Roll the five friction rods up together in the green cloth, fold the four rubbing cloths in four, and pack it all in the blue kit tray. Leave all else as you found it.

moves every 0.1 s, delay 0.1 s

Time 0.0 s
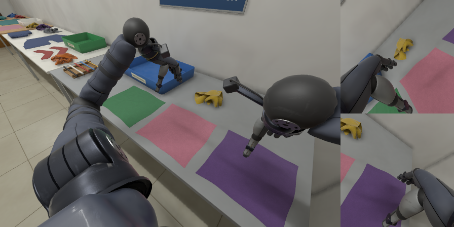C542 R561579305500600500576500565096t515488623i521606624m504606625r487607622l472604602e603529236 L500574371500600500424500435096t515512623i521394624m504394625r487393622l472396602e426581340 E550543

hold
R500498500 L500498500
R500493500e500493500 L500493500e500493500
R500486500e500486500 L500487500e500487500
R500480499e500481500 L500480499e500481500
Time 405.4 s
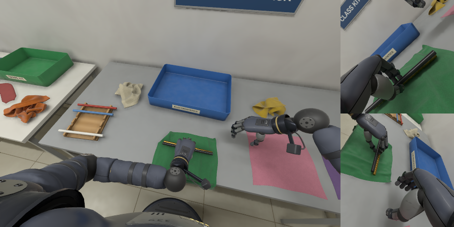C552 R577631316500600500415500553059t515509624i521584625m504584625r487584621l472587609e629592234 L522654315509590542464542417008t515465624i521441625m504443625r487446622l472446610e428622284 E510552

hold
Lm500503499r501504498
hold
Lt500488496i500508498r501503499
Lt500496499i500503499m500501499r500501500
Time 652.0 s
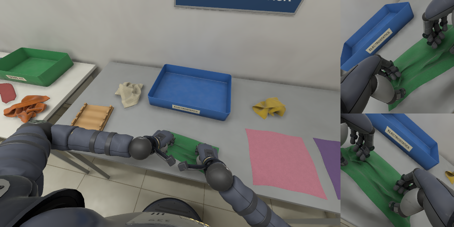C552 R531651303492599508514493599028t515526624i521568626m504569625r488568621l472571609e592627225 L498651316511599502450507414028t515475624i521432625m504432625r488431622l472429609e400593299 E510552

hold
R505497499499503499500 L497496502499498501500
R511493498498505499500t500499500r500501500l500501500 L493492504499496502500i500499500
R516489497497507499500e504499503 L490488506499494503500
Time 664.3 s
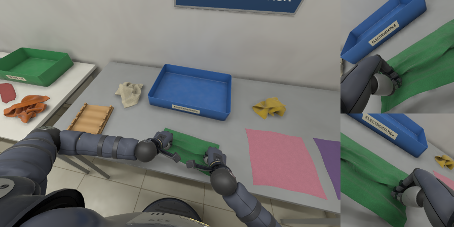C552 R541657303491599513534491593000t513549623i521551626m503548626r488547621l472549610e592626216 L499657320514599503465508407000t513453623i517446626m504450625r488453621l473451610e404599297 E510552

L501503500
R500501500 L501504500
L500504499
R500501499500499500500 L500503498
L499503496500499500500
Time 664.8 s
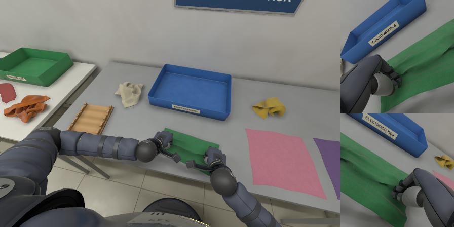C552 R541657303491599513534491594000t513549623i521551626m503548626r488547621l472549610e592626215 L500658320514599504465509407000t513454623i517446626m504450624r488453621l473451610e404599297 E510552

R499501498 L499503495
R499501497499499500500 L499503494499499500500
R499501496 L498503494499499500500
R500501496500499500500 L498503494499499500500
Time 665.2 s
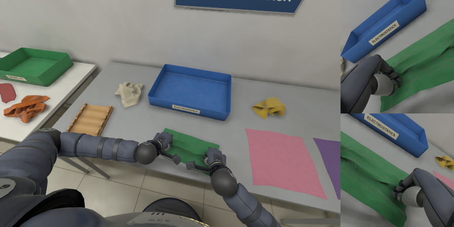C552 R541657302491599512533491594000t513549623i521551626m503548626r488547621l472549610e592626215 L499657318514599504467509406000t513453623i517446626m504450624r488453621l473451610e404600296 E510552

R499501496 L498503493499499500500
R499502496500499500500 L498503493499498500500
R498502496500498500500 L498503492
R499502495 L498503492
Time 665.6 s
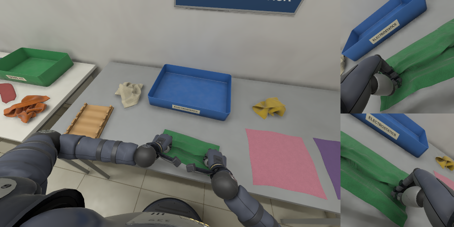C552 R541657301491599513531491595000t513549623i521551626m503548626r488547621l472549610e593625214 L499657316515599504468509406000t513453623i517446626m504450624r488453621l473451610e403601294 E510552

R499502495499499501500 L498503492500498500500
R499502495499498501500 L497503492
R499502495 L497503492499498501500
R498502494500499500500 L498503492
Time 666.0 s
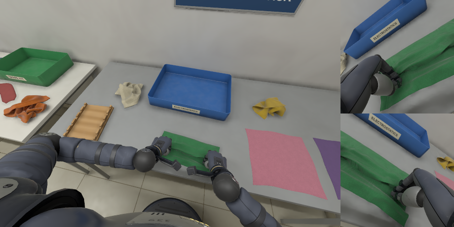C552 R540657299490599512529491595000t513549623i521551626m503548626r488547621l472549610e594625212 L498657313514599505471509405000t513453623i517446626m504450624r488453621l473451610e403603293 E510552

R498502494500498500500 L498503491499498500500
R499502494 L498503491
R499502494 L498503491499498500500
R499502495500498500500 L497503491
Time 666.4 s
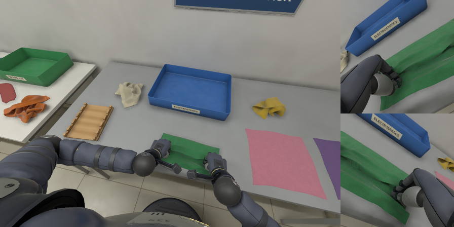C552 R540657297490599512527491596000t513549623i521551626m503548626r488547621l472549610e595624211 L498657310514599505473509404000t513453623i517446626m504450624r488453621l473451610e403604291 E510552

R498502495 L497503491500498500500
R498502494499498500500 L497503491
R498502494499498501500 L498503490499498500500
R499502494 L497503491
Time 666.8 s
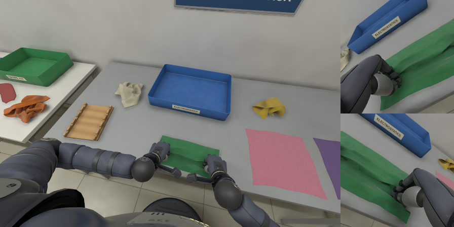C552 R539657295490599512524491597000t513549623i521551626m503548626r488547621l472549610e597623209 L497657306514599506475509404000t513453623i517446626m504450624r488453621l473451610e403606289 E510552

R499502494500499500500 L498503491499498501500
R499502495500498500500 L497503491
R499502495 L498503491499498500500
R499502494499498500500 L497503492
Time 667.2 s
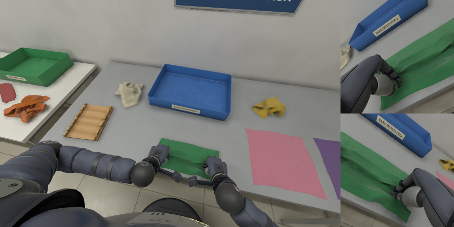C552 R539657293490599512522491597000t513549623i521551626m503548626r488547621l472549610e598622208 L496657303514599506478509403000t513453623i517446626m504450624r488453621l473451610e403607288 E510552

R498502494 L497503492500498500500
R498502495500498500500 L497503492
R498502495 L498503492499499501500
R499502495499499501500 L498503492499499501500
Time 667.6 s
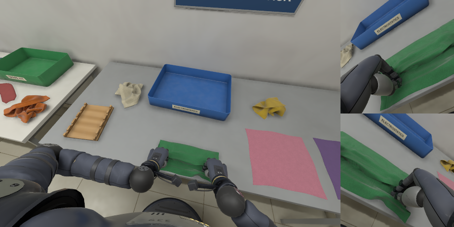C552 R539657291490599511519491598000t513549623i521551626m503548626r488547621l472549610e599621207 L495657300514599506480509403000t513453623i517446626m504450624r488453621l473451610e403609286 E510552

R499502495499499501500 L498503492499498500500
R499502495500498500500 L498503492
R499502495 L498503493
R499502496 L498503493499499500500
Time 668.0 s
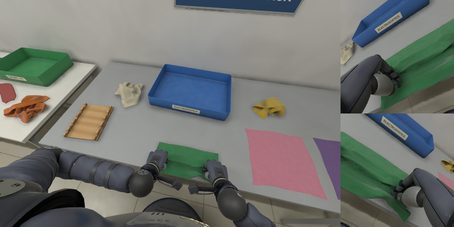C552 R538657289489599511517491598000t513549623i521551626m503548626r488547621l472549610e600620206 L495657298514599506481509402000t513453623i517446626m504450624r488453621l473451610e403610285 E510552

R499502497499499500500 L498503494
R499502497 L498503494500498500500
R499501497500499501500 L498503495
R499502496500499501500 L498503495
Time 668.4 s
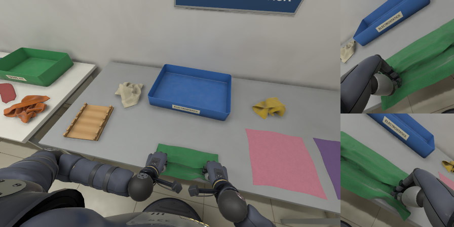C552 R538657288489599511516491598000t513549623i521551626m503548626r488547621l472549610e600619205 L494657296514599507484509402000t513453623i517446626m504450624r488453621l473451610e404611283 E510552

L499503496
hold
hold
hold
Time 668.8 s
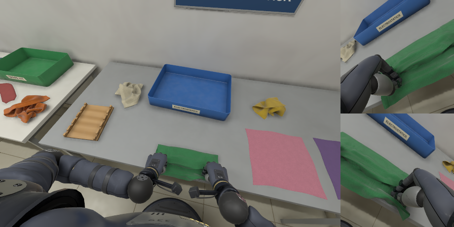C552 R538657287489599511516491598000t513549623i521551626m503548626r488547621l472549610e601619205 L494657295514599507484509402000t513453623i517446626m504450624r488453621l473451610e404611283 E510552

hold
hold
hold
hold
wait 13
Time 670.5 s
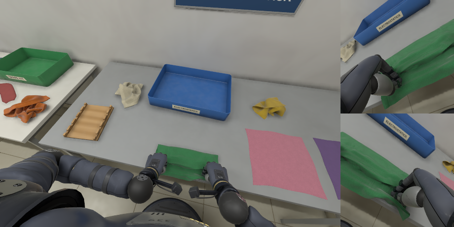C552 R538657287489599511516491598000t513549623i521551626m503548626r488547621l472549610e601619204 L494657295514599507484509402000t513453623i517446626m504450624r488453621l473451610e404611283 E510552

hold
hold
hold
hold
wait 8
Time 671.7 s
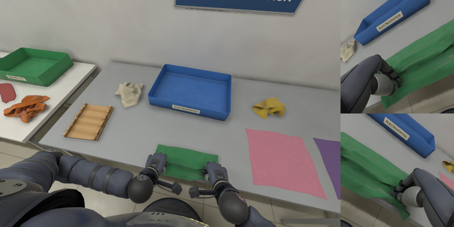C552 R538657287489599511516491598000t513549623i521551626m503548626r488547621l472549610e601619204 L494657295514599507484509402000t513453623i517446626m504450624r488453621l473451610e404611283 E510552

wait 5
R500501499
R500501498 L499502497
R499502496 L499503496
R499502495 L498503496
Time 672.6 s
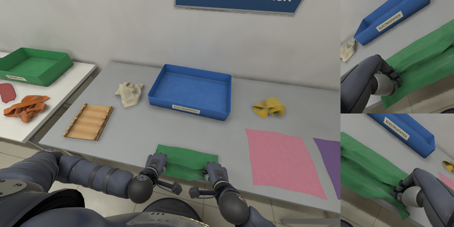C552 R538657287489599511516491598000t513549623i521551626m503548626r488547621l472549610e601619204 L494657295514599507484509402000t513453623i517446626m504449624r488453621l473451610e404611282 E510552

R498502494 L498503495
R498502494 L498503495
R499502495 L499503495
R499502495 L499503496
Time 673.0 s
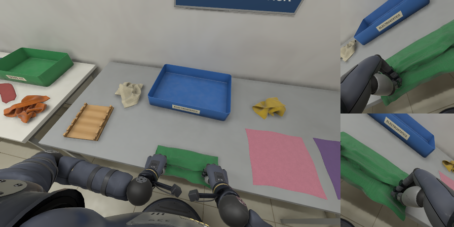C552 R537657285489599511516491598000t513549623i521551626m503548626r488547621l472549610e601618202 L494657293514599507484509402000t513453623i517446626m504449624r488453621l473451610e403611282 E510552

R499502494 L499503496
R499502494 L499503495
R499501495 L498503495
R499501497
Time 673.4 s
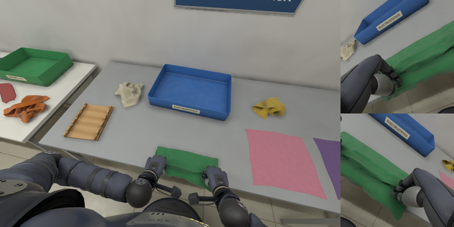C552 R537657283489599511516491598000t513549623i521551626m503548626r488547621l472549610e601618201 L494657292514599507484509402000t513453623i517446626m504449624r488453621l473451610e403612281 E510552

hold
hold
hold
hold
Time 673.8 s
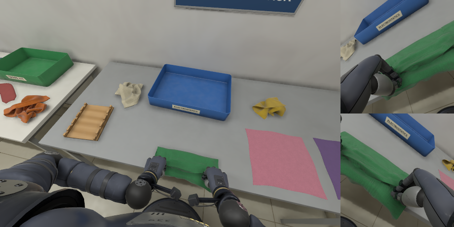C552 R537657282489599510516491598000t513549623i521551626m503548626r488547621l472549610e600618201 L493657292514599507484509402000t513453623i517446626m504450624r488453621l473451610e403612281 E510552

hold
hold
hold
hold
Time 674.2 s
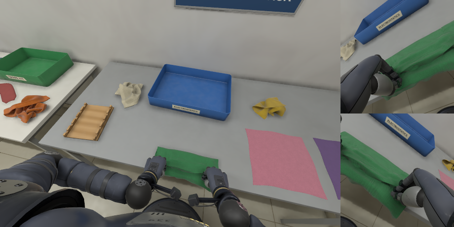C552 R537657282489599510516491598000t513549623i521551626m503548626r488547621l472549610e600618201 L493657292514599507484509402000t513453623i517446626m504450624r488453621l473451610e403612281 E510552

hold
hold
hold
hold
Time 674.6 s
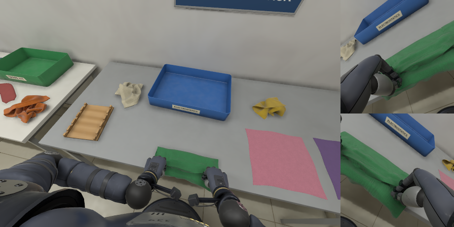C552 R537657282489599510516491598000t513549623i521551626m503548626r488547621l472549610e600618201 L493657292514599507484509402000t513453623i517446626m504450624r488453621l473451610e403612281 E510552

hold
hold
hold
hold
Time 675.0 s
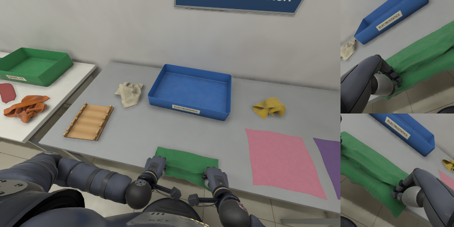C552 R537657282489599510516491598000t513549623i521551626m503548626r488547621l472549610e600618201 L493657292514599507484509402000t513453623i517446626m504450624r488453621l473451610e403612281 E510552

hold
hold
hold
hold
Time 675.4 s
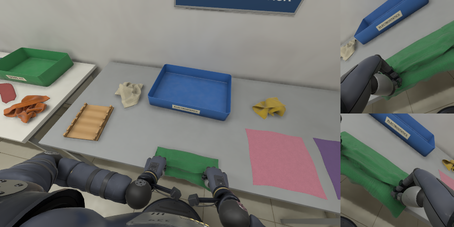C552 R537657282489599510516491598000t513549623i521551626m503548626r488547621l472549610e600618201 L493657292514599507484509402000t513453623i517446626m504450624r488453621l473451610e403612281 E510552

hold
hold
hold
hold
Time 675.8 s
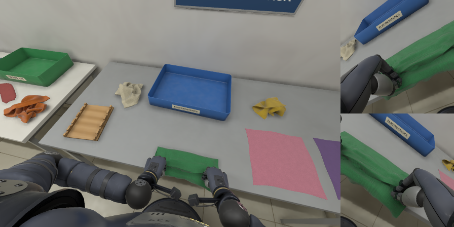C552 R537657282489599510516491598000t513549623i521551626m503548626r488547621l472549610e600618201 L493657292514599507484509402000t513453623i517446626m504450624r488453621l473451610e403612281 E510552

hold
hold
hold
hold
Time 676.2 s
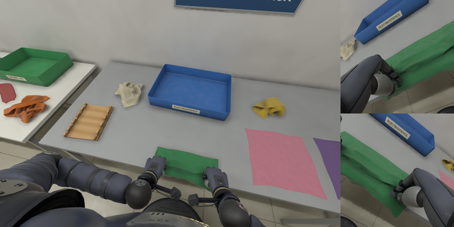C552 R537657282489599510516491598000t513549623i521551626m503548626r488547621l472549610e600618201 L493657292514599507484509402000t513453623i517446626m504450624r488453621l473451610e403612281 E510552

hold
hold
hold
hold
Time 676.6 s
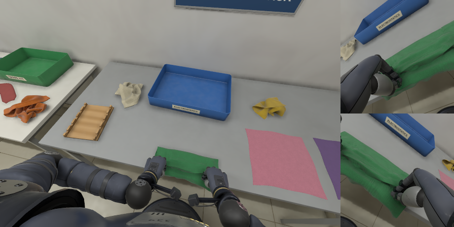C552 R537657282489599510516491598000t513549623i521551626m503548626r488547621l472549610e600618201 L493657292514599507484509402000t513453623i517446626m504450624r488453621l473451610e403612281 E510552

hold
hold
hold
hold
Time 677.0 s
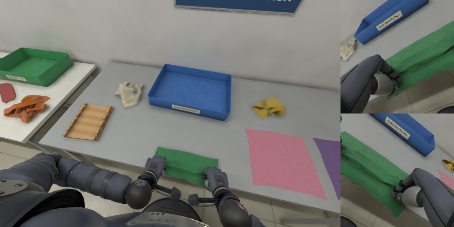C552 R537657282489599510516491598000t513549623i521551626m503548626r488547621l472549610e600618201 L493657292514599507484509402000t513453623i517446626m504450624r488453621l473451610e403612281 E510552

hold
hold
hold
hold
hold
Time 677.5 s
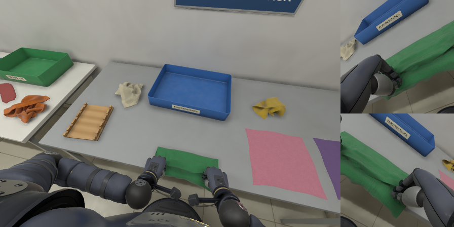C552 R537657282489599510516491598000t513549623i521551626m503548626r488547621l472549610e600618201 L493657292514599507484509402000t513453623i517446626m504450624r488453621l473451610e403612281 E510552

hold
hold
hold
hold
hold
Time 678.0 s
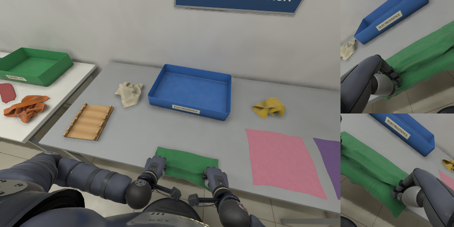C552 R537657282489599510516491598000t513549623i521551626m503548626r488547621l472549610e600618201 L493657292514599507484509402000t513453623i517446626m504450624r488453621l473451610e403612281 E510552

hold
hold
hold
hold
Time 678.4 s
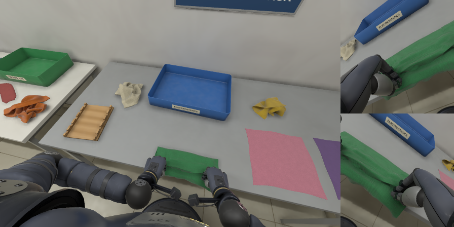C552 R537657282489599510516491598000t513549623i521551626m503548626r488547621l472549610e600618201 L493657292514599507484509402000t513453623i517446626m504450624r488453621l473451610e403612281 E510552

hold
R501494499501499499500t505524489i498482492l500501500 L498494499500501501500t505478489r500499500l500499500
R502486498503497498500t504515494i498488495m501495497r500502500l500502500 L496486499502504501500t504487494i503513495m500503499r500497500l499496500
R504481496506495498500t502495500i500502499m500507500r500511501l499509500 L494481500506507500500t503504500i504500498m500494500r500492500l499490500
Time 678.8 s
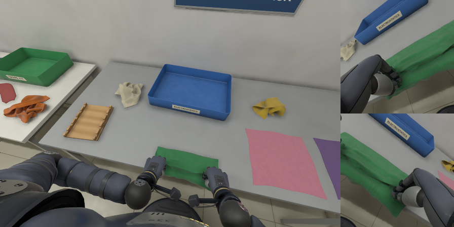C552 R537654282490599512513489598000t513549624i521552626m503548626r488547621l472549609e602617200 L493655291513599508481510402000t513454623i518446626m504449625r488452621l472450610e402611281 E510552

R507482495508493498500t502494500i500499499m501503499r500504500l500505500 L491482499508510499500t502508501i502498499m500495500r500492500l500493500
R511488494510491498500t502485501i500508500m500509500r500510500l501510500 L488487498510511498500t501515502i501489501m500488501r500491500l501491500
R512494493512490499500t501490501i500502499m500504500r500502500l501503500 L485493498512512497500t501508502i500496501m500495501
R513497492513490499500t501487501i500509499m500511500r500509500l500506500 L484497498512513496500t500510501i500492500m500492500r500490500l500493500e468472492
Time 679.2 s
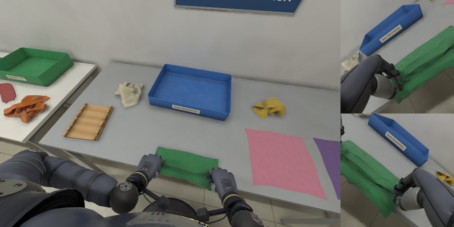C552 R542648280490596525501475597004t515538624i521558626m503556625r487557622l473559610e612607196 L488649291518596520466525409011t515466624i521439626m504439625r488442621l473439610e392603279 E510552

R513498491513489499500t500496500i500502500m501504500r500503500 L483498498512513495500t500504500i500498499m500498500r500495500e470469491
R512498491513489499500t500490500i500509500m500510500r500509500l500507500 L483499499512512496500t500507500i500493499m500493500r500492500l500492500
R512499491513490499500t500496500i500503500m500504500r500504500l500506500 L483500498512512496500t500502500i500498500m500498500r500498500l500496500
R511500491513490499500t500492500i500508500m500508500r500508500l501509500e515472496 L484500497512513496500t500506500i500494500m500494500r500494500l500493500
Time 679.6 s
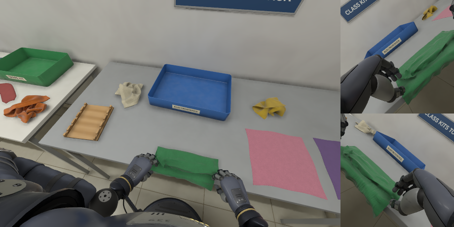C552 R547647277486590542485456589021t515529624i521565625m504565625r487565622l472566610e622591192 L481648291529590533452543423023t515472625i521434625m504434625r488434621l473431610e380590274 E510552

R510500492513489499500t500497500i500503500m500503500r500504500l500505500e513476499 L486500497512513495500t500504500i500497500m500497500r500497500l500497500
R509501493513490500500t500494500i500506500m500506500r500507500l500507500e510481500 L488501497512511494500t500507500i500494500m500494500r500494500l500494500
R508503493513491502500i500503500m500503500r500503500l500503500e507487502 L490502497511510493500t500503500i500497500m500498500r500497500l500498500
R507505493514491505500t500495500i500505500m500505500r500505500l500505500 L491505496510510490500t500505500i500495500m500495500r500495500l500495500
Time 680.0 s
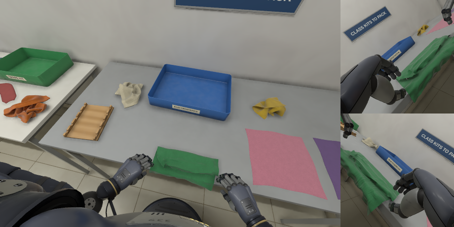C552 R551648274479580556473440575033t515523624i521571625m504571625r487572622l472574610e627583192 L476648290542581542444559442034t515478625i521429625m504428625r488428621l472426610e374582270 E510552

R506508493514491507500t500496500 L491509496510509488500t500503500i500497500m500497500l500497500
R505511493514491508500t500496500i500504500m500504500r500504500l500504500 L492512496510508487500t500505500i500495500m500495500r500495500l500495499
R505514493514491508500t500496500i500504500m500503500r500503500l500503500 L493515496510508487500t500503500i500497500m500497500r500497500l500497499
R504517493514491508500t500496500m500503500r500503500l500503500 L493518495509509487500t500505500i500496500m500496500r500496500l500496500
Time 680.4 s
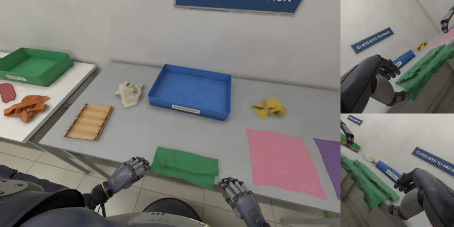C552 R553652271463564567471423557043t515518624i521576625m504576625r487577622l472578610e627585196 L473652288561564546450576459044t515482624i521423625m504423625r487423621l472421609e376585270 E510552

R503520493514492508500t500496500i500503500m500503500r500503500l500503500 L493521495509509487500t500503500
R503522493514492508500i500503500m500503500r500503500l500503500e489528512 L495523495509508487500t500505500i500496500m500496500r500496500l500496500
R502522493513492507500t500498500i500503500m500503500l500503499e489529517 L496523495509508488500
R501518495510493505500e490523515 L497518497507506491500i500497500m500497500r500497500l500497500
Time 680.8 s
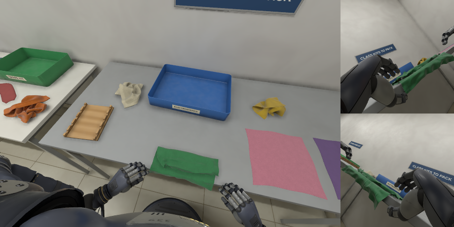C552 R554660268448544573475410536050t515514624i521580625m504580625r487580622l472582609e623597201 L471661286578545545462590477053t515487625i521419625m504419625r487419621l472416609e383596273 E510552

R500512497506495504500r500501500l500501500e492516510 L498512498504504494500
R500506499e496508506 L499507498502502497500
hold
R500500500
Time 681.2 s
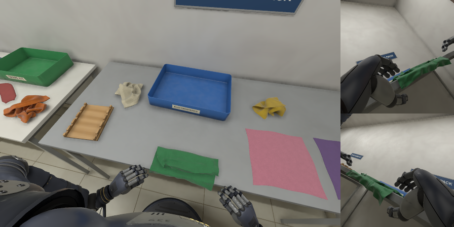C552 R553663267443538573477407530051t514514624i521580625m504581625r487581622l472583609e620601204 L471664285582538543467593482055t515488625i521418625m504418625r487417621l472415609e387601273 E510552

R500500500500500500500
hold
L501500501t500501500i500499500m500499500r500499500
R499500502 L502499503
R497500504t501499500e501501505 L502498505t500502500i500499500m500499500r500499500l500499500
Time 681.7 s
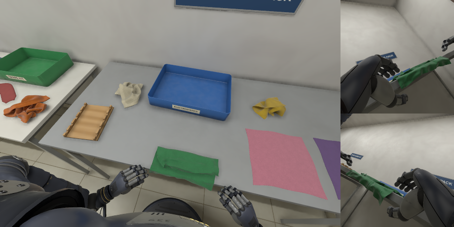C552 R553663268443538573477407530051t514514624i521580625m504581625r487581622l472583609e620601204 L471664285582538543467592482056t515489625i521417625m504417625r487417621l472415609e387601274 E510552

R496499506e501501507 L502498506i500499500
R497499506t500499500e501501507 L503498506i500499500m500499500r500499500l500499500
R497500505e501502506 L504498505i500499500
R497500504r500501500l500501500e501502506 L504498505501500500500t500502500i500498500m500498500r500498500l500499500
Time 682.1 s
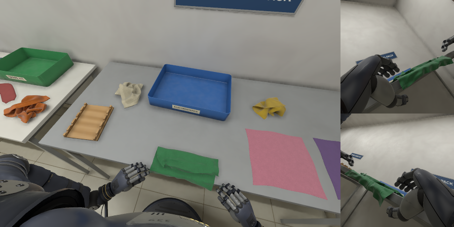C552 R552663270443538573477407530052t515513624i521580625m504581625r487581622l472583609e621602207 L472663288582538543467592482059t515490625i521416625m504416625r487416621l472413609e387600274 E510552

R497500505e500502507 L503499505i500499500
R496500505e500502507 L504499505i500499500l501499500
R496500505e500502507 L504499505i500499500
R496500505i500501500m500501500e500502506 L504498505t501501500m500499500r500499500l500499500
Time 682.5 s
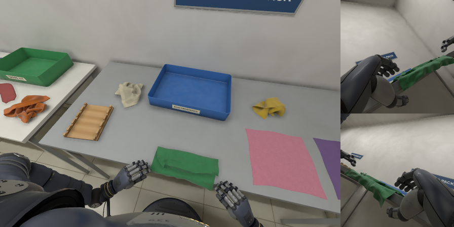C552 R550663272443538573477407530052t515513624i521580625m504581625r487582622l472584609e621602210 L474663290582538544466593482062t514492625i521415625m504415625r487414621l473412609e387600275 E510552

R496500505e500502506 L504498505i500499500l500499500
R497500505501500500500e500502507 L504499505t500501500
R497500505e500502507 L504499505
R497500505e500501507 L504499506i500499500m500499500r500499500
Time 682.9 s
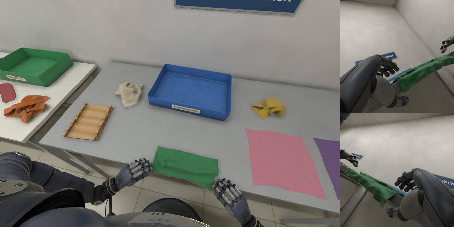C552 R549663274443537573477407529053t515513624i521581625m504581625r487582622l472584609e621603213 L476662292582538544466593482063t515492625i521414625m504414625r487414621l472411609e388600276 E510552

R497500504e501501507 L504499506
R497500505e501501507 L504499505
R497500505e500501506 L504499504
R497500505e500501506 L505499504t500501500
